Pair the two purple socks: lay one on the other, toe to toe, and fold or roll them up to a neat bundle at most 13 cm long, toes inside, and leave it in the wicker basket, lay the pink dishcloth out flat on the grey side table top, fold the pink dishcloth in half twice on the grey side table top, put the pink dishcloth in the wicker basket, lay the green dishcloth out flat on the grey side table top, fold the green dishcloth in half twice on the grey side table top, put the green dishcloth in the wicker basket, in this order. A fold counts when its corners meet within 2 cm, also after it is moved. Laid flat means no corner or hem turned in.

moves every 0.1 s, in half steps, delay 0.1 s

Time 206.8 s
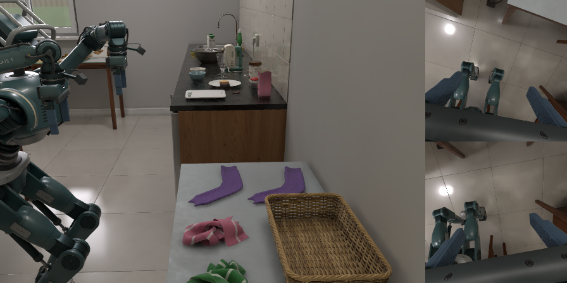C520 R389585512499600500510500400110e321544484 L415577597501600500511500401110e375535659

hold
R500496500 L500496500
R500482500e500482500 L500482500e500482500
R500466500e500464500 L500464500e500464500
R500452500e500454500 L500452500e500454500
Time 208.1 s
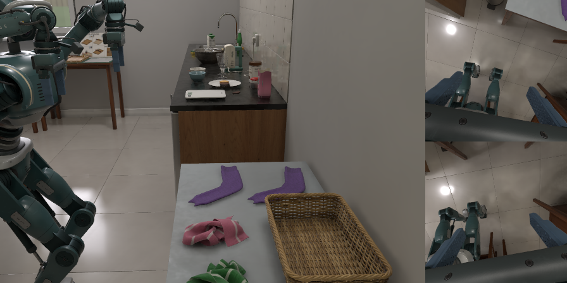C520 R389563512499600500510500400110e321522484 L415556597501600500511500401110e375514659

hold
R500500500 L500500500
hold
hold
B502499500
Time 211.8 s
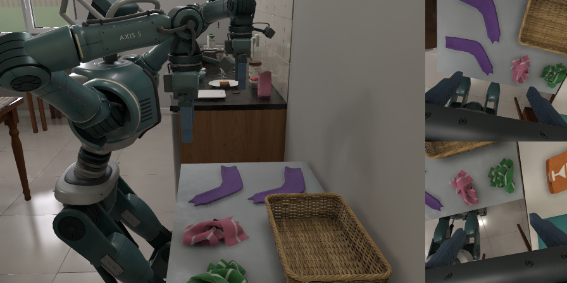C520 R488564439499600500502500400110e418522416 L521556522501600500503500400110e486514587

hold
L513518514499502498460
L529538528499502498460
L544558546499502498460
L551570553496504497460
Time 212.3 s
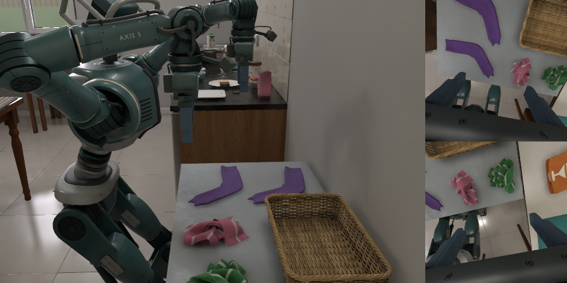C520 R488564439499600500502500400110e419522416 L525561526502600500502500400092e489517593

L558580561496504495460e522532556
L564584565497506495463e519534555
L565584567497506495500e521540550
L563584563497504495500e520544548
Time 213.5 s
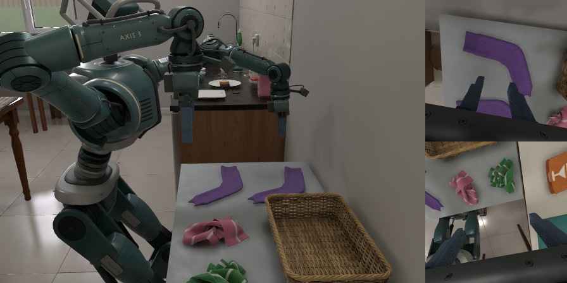C520 R488564439499600500502500400110e419523416 L565616568512599493491494401041e500548617

L560580562499504494500
L555572556497504495500
L545558545497504495500
L533544533
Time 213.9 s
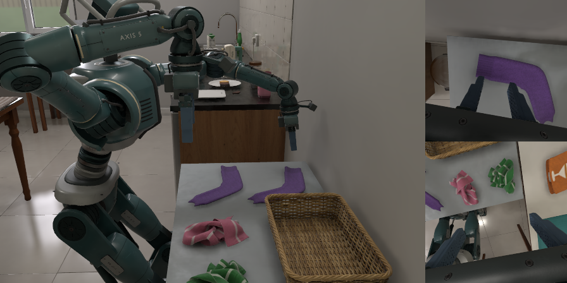C520 R488564439499600500502500400110e419523416 L577632581515598491487493401041e503562616

L517522517
L506508504
hold
hold
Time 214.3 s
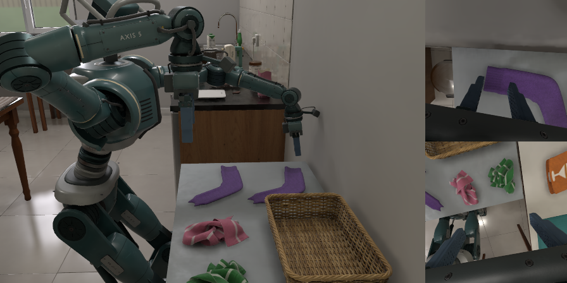C520 R488564439499600500502500400110e419522416 L581637584516598491486493401041e503565615

hold
R499502498
R500506496504498498500
R503512492507494497500
R506520489509492496500
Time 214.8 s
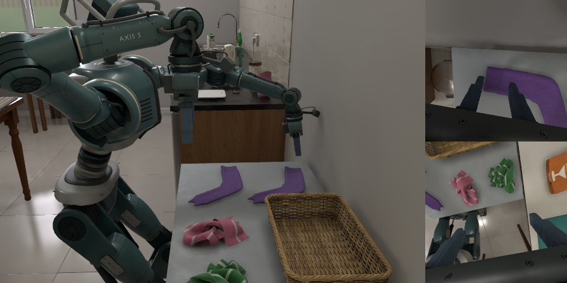C520 R488564438500600502503502400110e418525415 L581636584516598491486493401041e503565615

R508528485513488494500
R511534486516484492500
R515540489518480492500
R522550496518474492500e512566470
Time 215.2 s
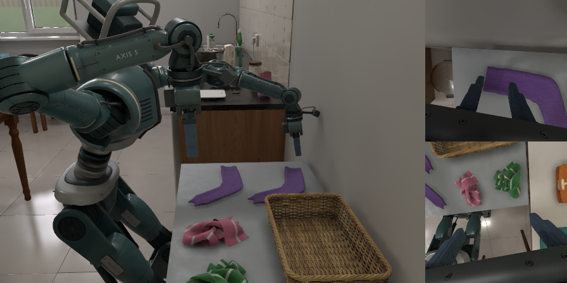C520 R490571436504599513514512402110e418536409 L581636584516598491486493401041e503565615

R529556506520468491500e525576468
R537560518519462489500e539584471 L500500500
R544560532517458485500e549584477
R551560547515452484500e560580483
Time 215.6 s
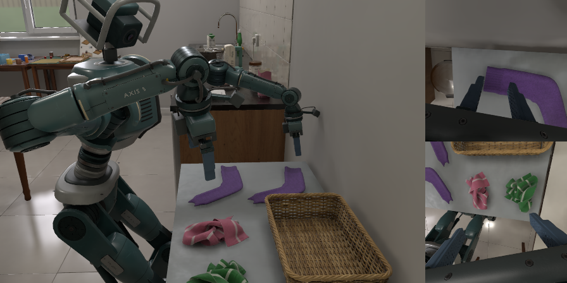C520 R497583438506596528539524411110e426553403 L580636584516598491486493401041e503565615

R557556564512444483500e577574490
R560552580509440482500e590566500
R559546594507440481500e601558508
R557538603503442483500
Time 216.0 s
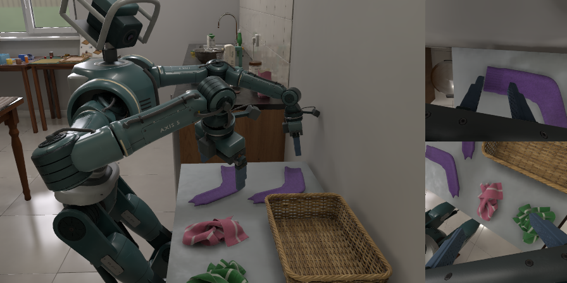C520 R509595453503592539574524438110e445568403 L581636584516598491486493401041e503564615

R553530608499444483500e612528531
R547528609495446485500e599488533
R539522606492446482500e597474543
R531520603487446482500e594476549
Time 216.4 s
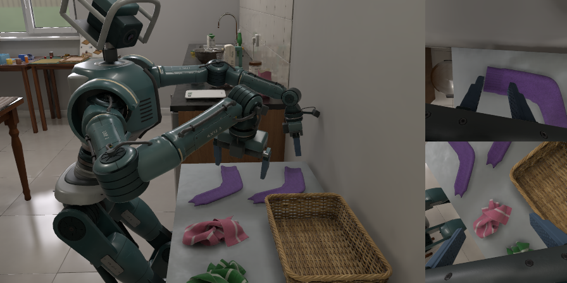C520 R520602476498593538596513474110e468569411 L580636584516598491486493401041e503564615

R525518592483450483500e586470552
R520514581481454483500e575460556 Le499500498
R517512569479456483500e563454554
R513510556480460485500e551454551
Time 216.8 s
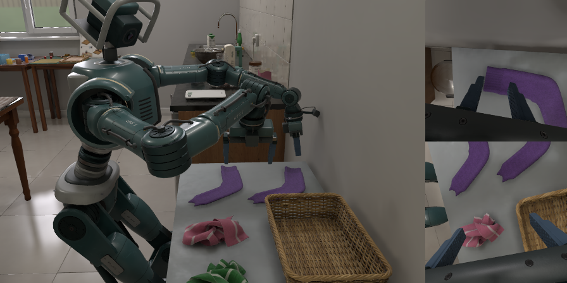C520 R525606495498597524599500511110e484562423 L581637584516598491486493401041e503564615

R512508545480466485500e543460550
R510508535481472487500e534466544
R510506526483476488500e524464537
R508504518487482491500e516470530
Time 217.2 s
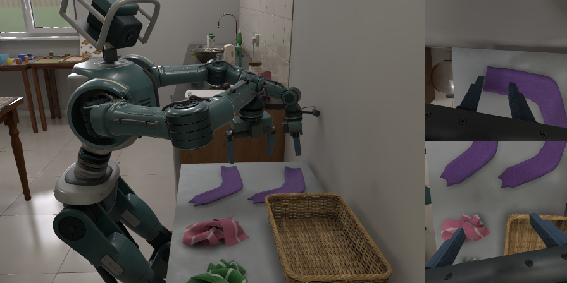C520 R528608504503600509593494536110e492553433 L580636584516598491486493401041e503564615

R506502513490486493500e510476522
R503502505494492496500
R501500502
hold
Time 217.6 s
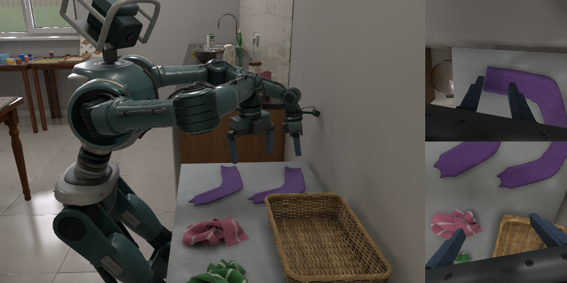C520 R529608506507600503589492544110e494550436 L580636584516598491486493401041e503564615

hold
hold
R507520514500500500460
R514544529500500500460
R521568545500500500460
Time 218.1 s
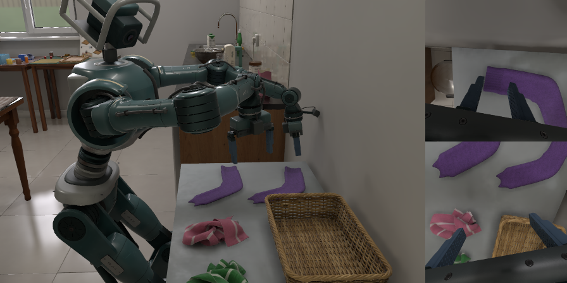C520 R530611508507600503589492544099e496552439 L580636584516598491486493401041e503564615

R526582556500500500460
R528586560500500500460
R525582559502500499464e532538563
R520568548e523528553
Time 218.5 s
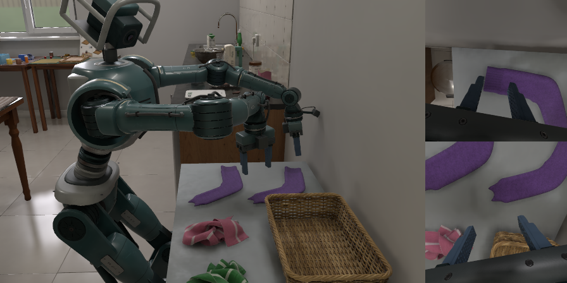C520 R535628520507600503589493544063e504561451 L581636584516598491486493401041e503564615

R517550536
R509528520
R503508505500500500500
hold
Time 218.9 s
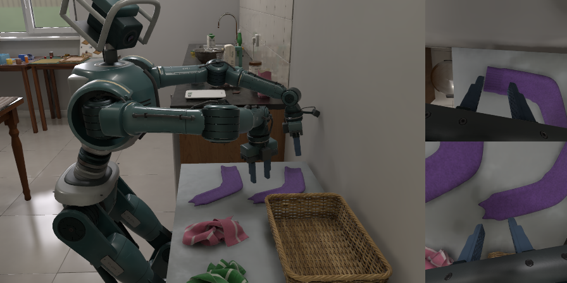C520 R538637526507600504589492544041e506564457 L581636584516598491486493401041e503564615

hold
R495524503 L496526502501500502500
R490550502 L491550504500500504500
R486564504 L490566507501500506500
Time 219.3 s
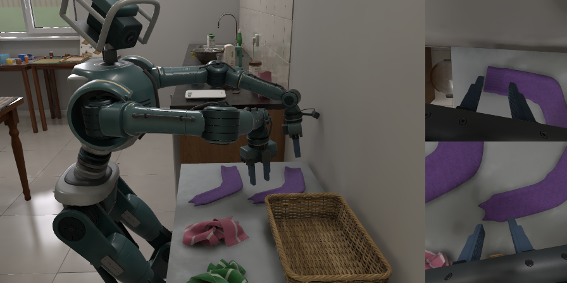C520 R537642526507600503589492544041e506567457 L580641585515599491486493401041e503567614

R488566503 L490566507501500506500e506536480
R492558502 L493558503500500504500
R496546500 L498546501
R500524500 L500526500
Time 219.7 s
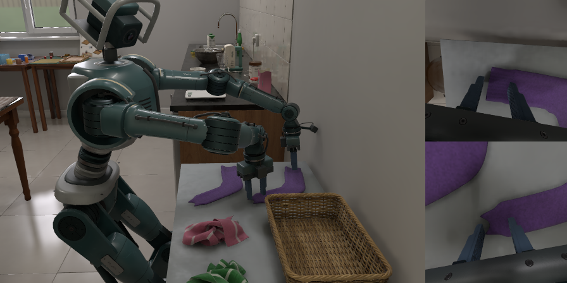C520 R535653527507600503589492544041e506572459 L578653586511599491487493401041e504573611

hold
hold
hold
R500504500
R500508500
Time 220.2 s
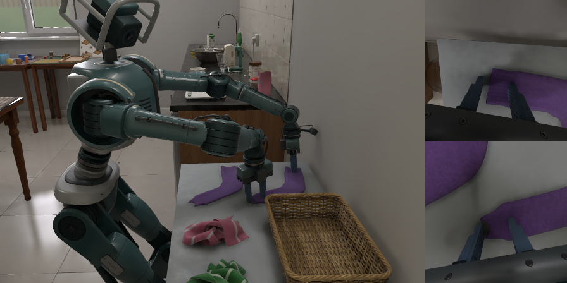C520 R535655527507600504589492544041e506574459 L578654586511599492487493401041e504575610

R500508500
hold
hold
R505508502502498499490 L500506496498500501490
R509508505503498496481 L498506490496500500481
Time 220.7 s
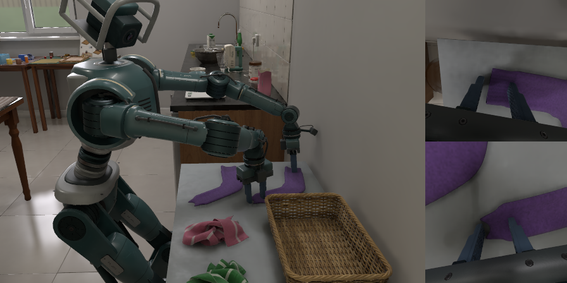C520 R535655527507600503589493545040e506574459 L578654586512599492487493401040e504575610

R514508507506500493500 L498506486492502502500
R517506508505500491490 L499506483490502502481
R518506509506500489490 L498506481487502501500
R517506508507500488490 L498504481486500502493
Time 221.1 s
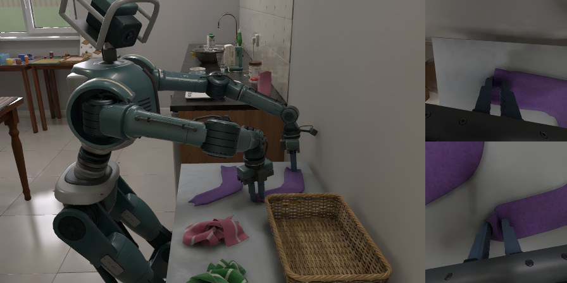C520 R537655528511599505589487545015e506574459 L578654584511598486486488402012e504576611

R511506506507500490492 L499504483490500502494
R508504503503500496494 L499504489
R507502501 L499500494
R507500501 L500498496
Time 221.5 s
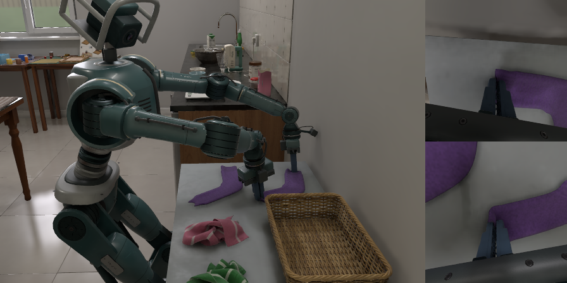C520 R538656528515599508588483544004e506574459 L578654582510598482486484402004e504577611

R503498501
hold
L500500500500500500495
hold
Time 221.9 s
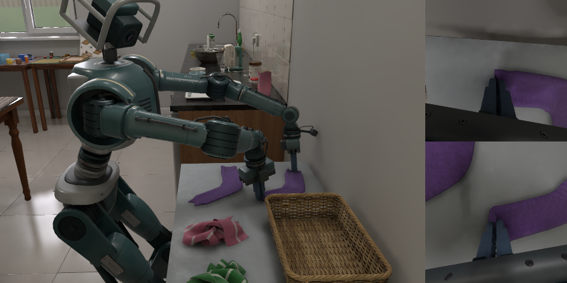C520 R539655529515599508588483544004e506574459 L578654581510598482486483402003e504577610

hold
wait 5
L499502503
hold
hold
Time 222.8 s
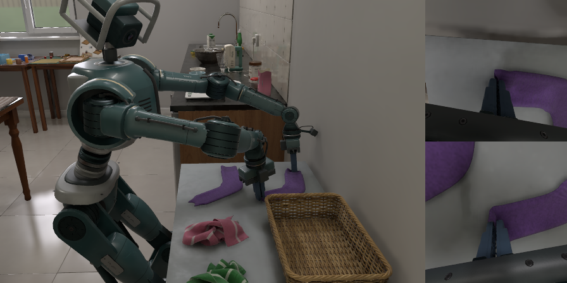C520 R539655529515599508588483544004e506574458 L578654581510598482486483402002e503577611

hold
R496480500501498497500 L491478500498498501500
R487456500503496496500 L480452500496496502500
R474436497502494495500 L462434504495494503500
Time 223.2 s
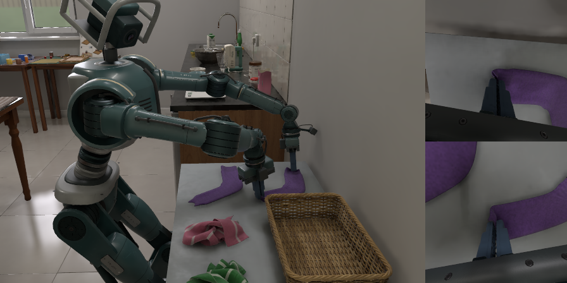C520 R538651529516598509587481545004e505572456 L576649582510598481488482402002e503573616

R461430496504492494500e492456468 L444434502492494506500e475438574
R441448492504490494500e487462462 L422456503492494506500e468446577
R422472488505490496500e485478463 L404480503492492506500e460458579
R412492486503492496500 L397496502492492506500
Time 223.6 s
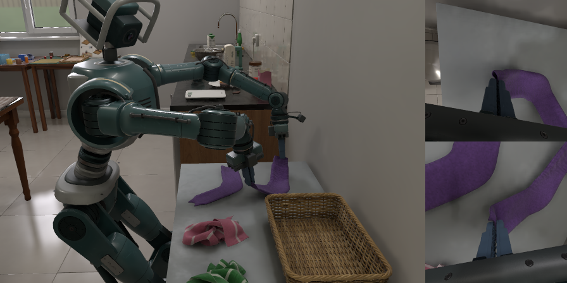C520 R525640527520597513583476550004e503565449 L560640582508597476494477403002e496561632

R412498486504492494500 L400496503492492506500
R409502485504492494500 L398500504493492508500
R411504484504492494500 L400500503493494508500e454486553
R411512489502492495500 L398506504494494505500
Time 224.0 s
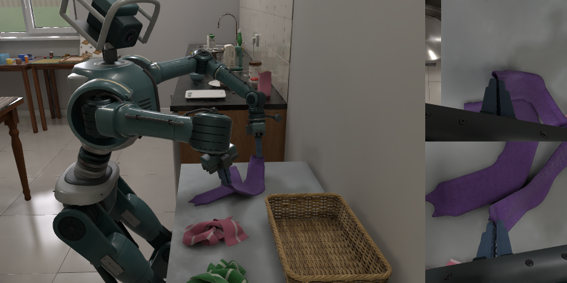C520 R509640524523596517579471554004e500565444 L541640583506596472500472404002e488559643

R415524493502492495500 L401514507494492505500
R430542502503492496500 L417536510494492505500
R447556509503494496500 L433552514494494505500e466536531
R464554513501496497500 L453554513495496504500e475538523
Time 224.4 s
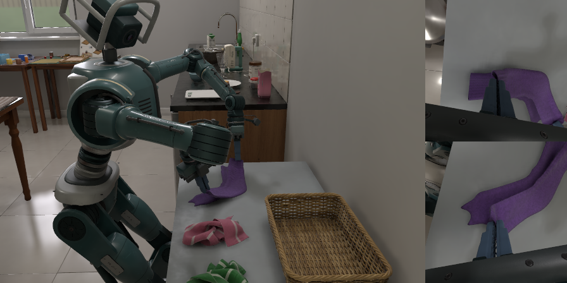C520 R491648524526594521575467558004e500575444 L520647585504594467506467406002e476561655

R476538509 L472540511497498504500
R488520503500498500500 L487522506
R496508502 L496508502
hold
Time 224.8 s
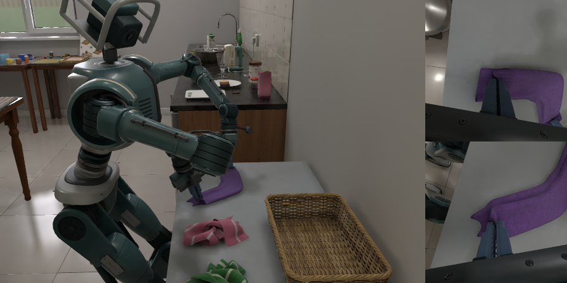C520 R487653525527594521574466559004e501580447 L516652586503594466508466406002e474564656

hold
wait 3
L502498499
hold
hold
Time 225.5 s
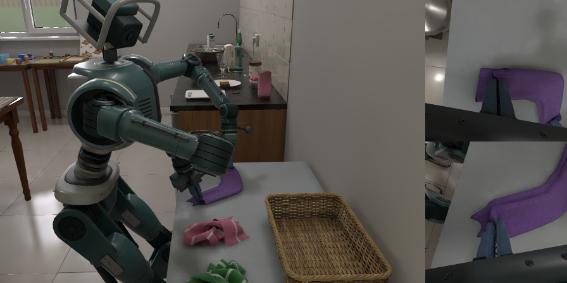C520 R487653525526594521574466559004e501580447 L516652586503594466508466406002e474564656

hold
R500498500500500500518 L500500500500500500520
L500498500
hold
R499500498 L498498501502500499500
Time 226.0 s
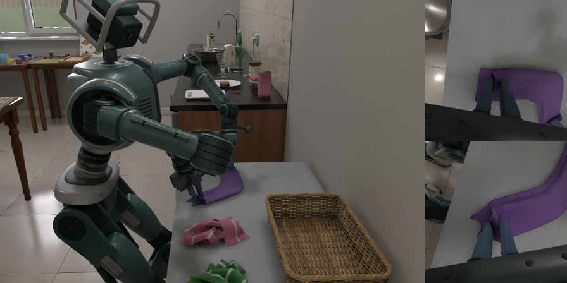C520 R487653525526594521574466559022e501579447 L516652586503594466508466406022e474564656

R491496491492500511500 L497496512513500500500
R482492484483500521500 L498492523526500503500e513492490
R477488484480500527500 L498490529533500504500e517494485
R477488484480500527500e511472519 L498490529534500502500
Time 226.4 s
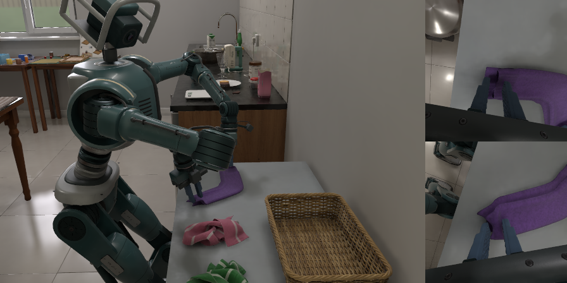C520 R484651522514598512577482561022e502576449 L516650590501598482508481402022e476563655

R486492489486500518500e508478512 L500492518522500501500
R494498496
L499502503
hold
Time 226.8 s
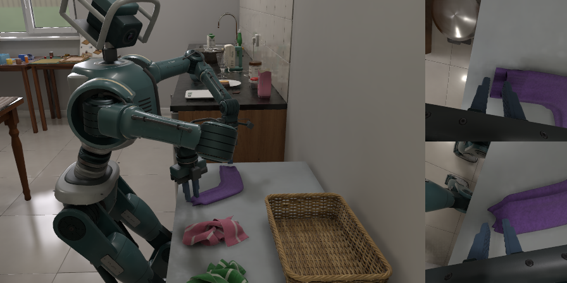C520 R482650521507600506578491562022e503573451 L516649592501600491508491401022e478560653

R500498500500500500529 L498496501500500500529
R500490500 L499474503503500501500
R502480499 L499448512504500500500
R503468501501500497500 L496436544504500500500
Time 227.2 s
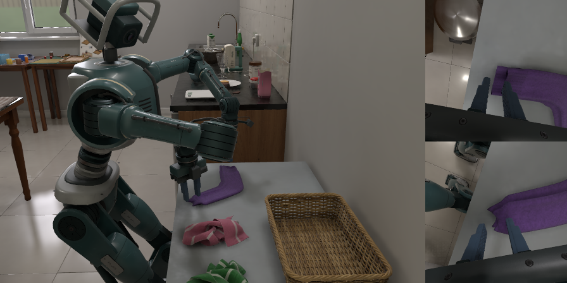C520 R483648521507600506578491562043e503572450 L516644594501600493508493401022e477558654

R504462503 L492438577507500501500
R509462509501500497500 L489450600507500501500
R515468513502500499500 L489466604507500501500
R518480516502500499500 L491478588507500501500
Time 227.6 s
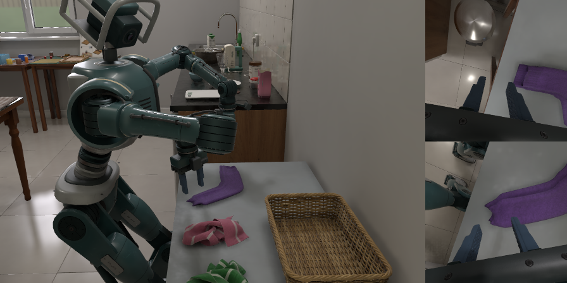C520 R484640523508599507578489562051e503567450 L513633613500600498509497400045e461557664

R518490514 L495486564
L499492536
R504500503
L500500500502500499500
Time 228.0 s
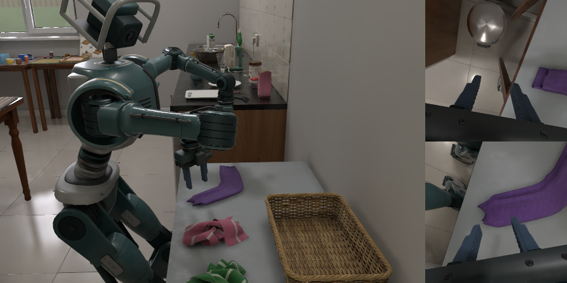C520 R487639525508599507578489562051e504566451 L513631622500600499508499400051e454558666

L500500500
hold
R500504500 L500500500
R499522498
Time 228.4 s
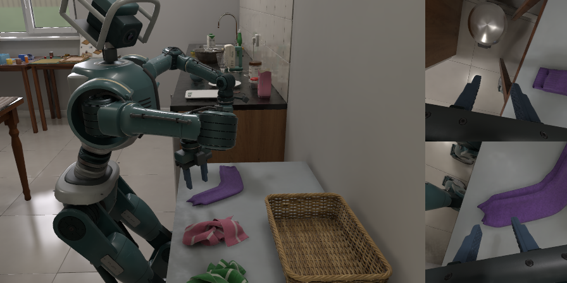C520 R487639525509599507578489562051e504566451 L513631622500600500508500400051e454558666

R496544497
R495558498
R496560500
R498552501
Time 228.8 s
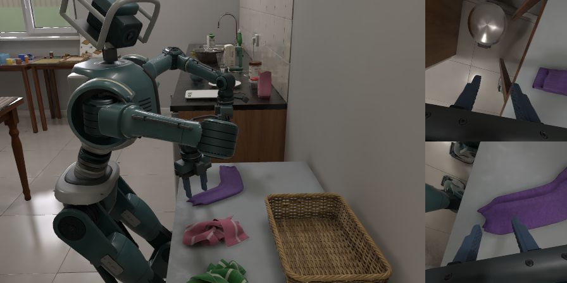C520 R486651524508599507578489562051e504574452 L513631622500600500508500400051e454558666

R500540500
R500522500
hold
hold
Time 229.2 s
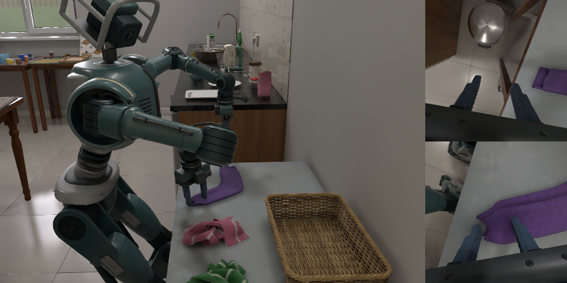C520 R486655524508599507578489562051e504576453 L512631622501600500508500400051e454558666

R504508503503500496491
R507508506506500495481
R513508509507500492500
R519508513507502492481
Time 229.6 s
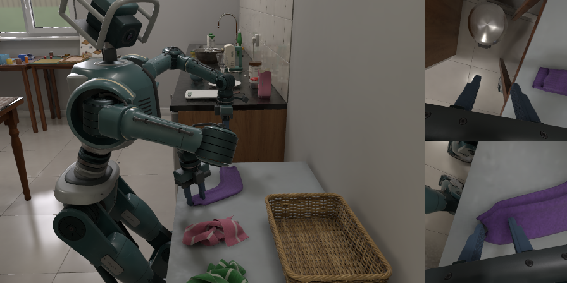C520 R486655525510599508577487562033e503577453 L512631622501600500508500400051e454558666

R517508512506500493500
R518508514506500495490
R516508510503500496490
R513508509502500499492
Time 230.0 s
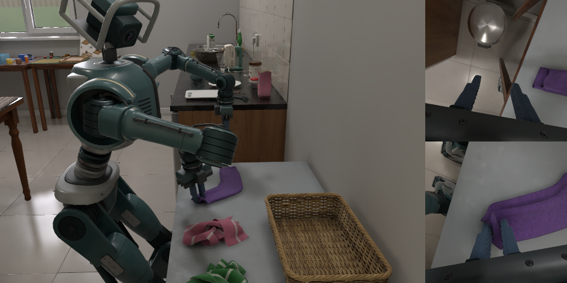C520 R488655526513599510577484562013e504577453 L512631622501600500508500400051e454558666

R511506510504500498493
R507506506
R505502502
R504500503
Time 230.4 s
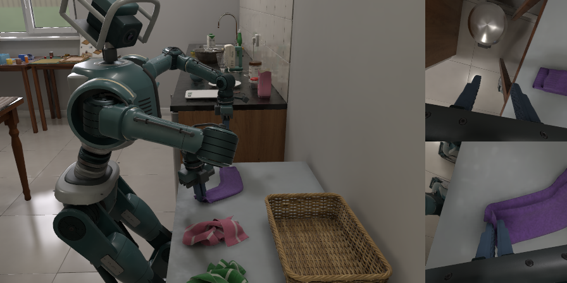C520 R490655528513598511577482562006e504577453 L513631622500600500508500400051e454558666

R503500501
R500500500500500500490e503492505
Re503492505
hold
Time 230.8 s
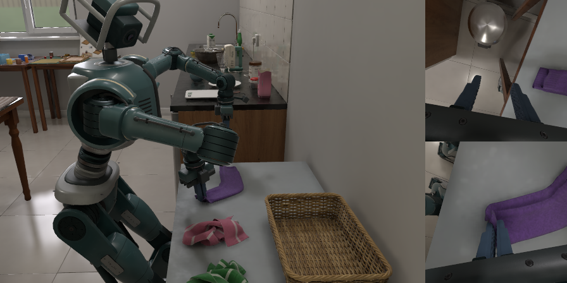C520 R490655528514598511577482561005e504576454 L513631622500600500508500400051e454558666

hold
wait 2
R510478511491494504500
R519454522482486508500
R529438537476480511500
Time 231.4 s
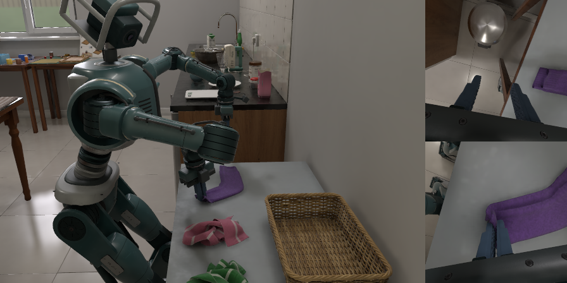C520 R492652529511599508575486564005e506572458 L513630622500600500508500400051e454558666

R536438547474476515500
R545448558473476517500
R548464566475476518500
R553486570476476520500
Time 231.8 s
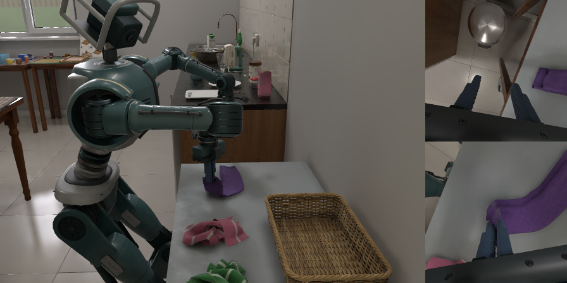C520 R500640540500599489564508577004e509564477 L513631622500600500508500400051e454558666

R555510569478476519500
R549534563478476519500
R545550554478478519500
R534552539483482517500
